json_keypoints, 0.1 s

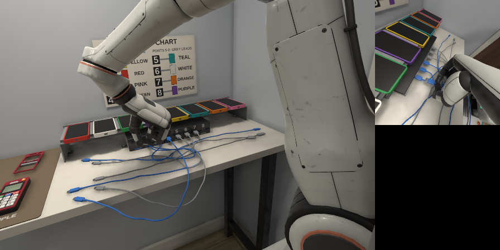R 551 158 47, 21 12 -97, -6 -99 -13, 0, tips 23 59 155, 27 76 158, 9 64 89, -14 61 79, -32 60 72. Base. Camera -71 268 343, 87 -34 -36, -39 -92 -7
{"arm": {"points": [526.2, 143.2, 163.2, 552.0, 167.5, 48.1, 550.8, 147.8, 45.4], "thumb": [23.1, 58.6, 155.1], "index": [26.9, 75.8, 157.9], "middle": [9.4, 64.3, 89.2], "ring": [-14.4, 61.0, 79.4], "little": [-31.9, 59.9, 71.9]}, "base": [0.0, 0.0, 0.000]}

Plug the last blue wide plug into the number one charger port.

{"arm": {"points": [535.3, 169.0, 140.6, 561.2, 194.6, 25.8, 560.1, 174.9, 22.9], "thumb": [27.4, 78.1, 143.5], "index": [30.1, 55.8, 144.8], "middle": [9.4, 63.7, 89.8], "ring": [-14.5, 61.1, 79.4], "little": [-31.4, 60.0, 71.7]}}
